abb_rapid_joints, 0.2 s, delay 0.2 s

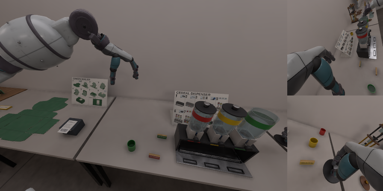R joints 115 62 -112 69 -104 39 -143, 848 -636 149, 0 -1 -100, 95 -32 0, 14, tips 22 38 153, 30 71 154, 6 74 154. L joints 121 77 -72 122 96 -75 16, 580 304 484, 0 1 -100, -84 54 0, 110, tips 21 7 153, 30 -123 155, 6 -123 155. Torso joints 484. Base. Camera 195 35 686, 76 33 -56, 39 -92 0
T_ROB_R: MoveAbsJ [114.8,62.5,-112.3,69.2,-104.5,39.2,-142.8], vmax, fine, tool0;
T_ROB_R: g_MoveTo 13.9;
T_ROB_R: Set_thumb [21.5,38.3,153.0];
T_ROB_R: Set_index [30.1,71.0,154.2];
T_ROB_R: Set_middle [5.8,74.2,154.3];
T_ROB_L: MoveAbsJ [120.5,76.5,-71.8,122.3,95.7,-75.5,15.8], vmax, fine, tool0;
T_ROB_L: g_MoveTo 109.5;
T_ROB_L: Set_thumb [21.3,7.2,153.3];
T_ROB_L: Set_index [29.9,-122.7,154.7];
T_ROB_L: Set_middle [5.5,-122.9,154.5];
Set_torso [483.6];
Set_base [0.0,0.0,0.0];

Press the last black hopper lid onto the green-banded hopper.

T_ROB_R: MoveAbsJ [123.5,66.4,-111.1,77.0,-100.5,46.6,-150.8], vmax, fine, tool0;
T_ROB_R: g_MoveTo 0.2;
T_ROB_R: Set_thumb [22.5,54.8,147.9];
T_ROB_R: Set_index [29.3,60.6,150.2];
T_ROB_R: Set_middle [6.3,67.8,151.5];
T_ROB_L: MoveAbsJ [120.7,76.5,-71.6,122.3,95.7,-75.6,15.9], vmax, fine, tool0;
T_ROB_L: g_MoveTo 109.6;
T_ROB_L: Set_thumb [21.3,7.9,153.3];
T_ROB_L: Set_index [29.8,-122.2,154.6];
T_ROB_L: Set_middle [5.6,-122.3,154.5];
Set_torso [482.6];
Set_base [0.1,0.1,0.0];
